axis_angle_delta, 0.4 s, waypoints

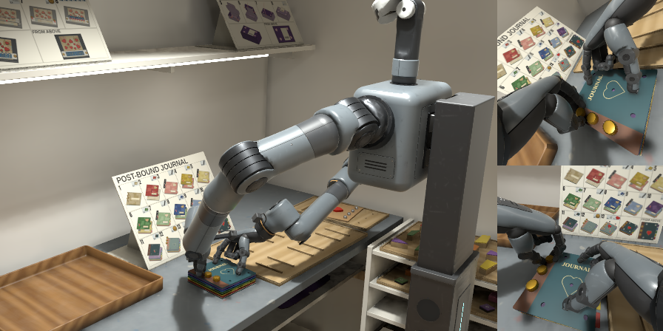R 449 182 46, 8 51 -85, 97 -23 -4, 54, tips 19 -2 123, 28 94 125, 6 44 74, -13 41 65. L 488 260 48, 3 -3 -100, -71 70 -4, 12, tips 9 -34 123, 25 -61 123, 6 -65 123, -13 -40 64. Base. Camera -515 1481 806, 55 -79 -27, -82 -58 3

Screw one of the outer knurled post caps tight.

right position: 0.2 -0.1 -0.8; rotation: -0.76 -0.09 -0.65 0.5; gripper: 5.2; thumb: -0.3 0.1 0.0; index: 0.0 -0.1 0.0; middle: 0.0 0.0 0.0; ring: 0.0 0.0 -0.1
left position: 0.1 0.2 -0.7; rotation: -0.01 0.01 -1.00 19.2; gripper: 0.0; thumb: 0.9 -2.5 -0.9; index: -0.1 0.7 -0.2; middle: 0.0 0.8 -0.2; ring: 0.0 0.0 -0.4
base: 0.0 0.0 0.0
